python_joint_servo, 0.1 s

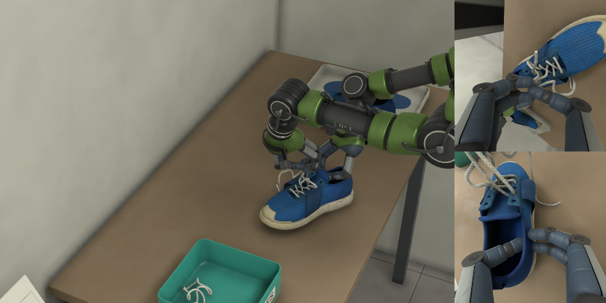R joints -11 8 57 56 -81 12, 485 16 55, 37 55 -75, 82 -57 -1, 1, tips 0 -11 128, 12 5 130, -12 8 131. L joints -6 9 81 8 -73 -153, 497 103 139, -37 -39 -85, 86 20 -47, 0, tips 0 5 129, 12 -4 131, -12 1 129. Torso joints 822. Base. Camera 23 1438 1213, 37 -72 -59, -89 -45 -1
right.servo_j([-0.190, 0.147, 0.993, 0.974, -1.420, 0.216])
right.gripper.move(0.001)
right.move_thumb(0.000, -0.011, 0.128)
right.move_index(0.012, 0.005, 0.130)
right.move_middle(-0.012, 0.008, 0.131)
left.servo_j([-0.105, 0.159, 1.410, 0.144, -1.275, -2.665])
left.gripper.move(0.000)
left.move_thumb(0.000, 0.005, 0.129)
left.move_index(0.012, -0.004, 0.131)
left.move_middle(-0.012, 0.001, 0.129)
torso.move(0.822)
base.move(0.000, 0.000, 0.000)

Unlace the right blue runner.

right.servo_j([-0.187, 0.145, 0.973, 0.973, -1.403, 0.177])
right.gripper.move(0.000)
right.move_thumb(0.000, 0.004, 0.118)
right.move_index(0.012, -0.005, 0.124)
right.move_middle(-0.012, -0.006, 0.122)
left.servo_j([-0.071, 0.122, 1.504, 0.152, -1.340, -2.692])
left.move_thumb(0.000, -0.010, 0.116)
left.move_index(0.012, 0.011, 0.121)
left.move_middle(-0.012, 0.010, 0.122)
